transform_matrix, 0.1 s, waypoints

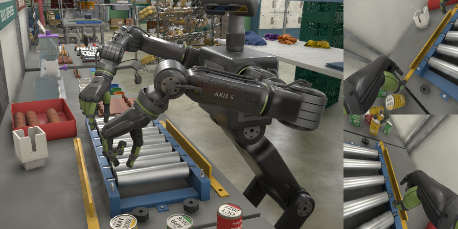R 514 80 1076, 1 1 -100, 68 74 1, 35, tips 15 13 125, 15 82 126, 6 44 74, -10 40 66, -21 39 59. L 504 422 1100, 2 0 -100, -91 41 -2, 6, tips 15 -32 124, 15 -62 125, 6 -44 74, -10 -40 66, -21 -39 59. Base. Camera 623 1147 1457, -29 -90 -32, -95 31 0
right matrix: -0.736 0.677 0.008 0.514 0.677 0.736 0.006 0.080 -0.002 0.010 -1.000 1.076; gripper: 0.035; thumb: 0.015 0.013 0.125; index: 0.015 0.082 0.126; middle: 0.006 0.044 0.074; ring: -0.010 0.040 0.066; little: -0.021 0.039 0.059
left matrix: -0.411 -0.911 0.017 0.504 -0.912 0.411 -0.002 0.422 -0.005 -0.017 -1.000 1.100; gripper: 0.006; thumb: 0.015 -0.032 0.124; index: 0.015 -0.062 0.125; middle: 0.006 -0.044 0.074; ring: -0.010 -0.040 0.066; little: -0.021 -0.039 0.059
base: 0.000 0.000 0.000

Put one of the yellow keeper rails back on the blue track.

right matrix: -0.576 0.817 0.024 0.534 0.817 0.576 0.011 0.053 -0.005 0.026 -1.000 1.069; gripper: 0.019; thumb: 0.015 0.023 0.125; index: 0.015 0.066 0.126; ring: -0.010 0.040 0.065; little: -0.021 0.039 0.058
left matrix: -0.377 -0.926 0.029 0.526 -0.926 0.377 -0.007 0.401 -0.004 -0.030 -1.000 1.086; gripper: 0.008; thumb: 0.015 -0.030 0.124; index: 0.015 -0.063 0.125; ring: -0.010 -0.041 0.065
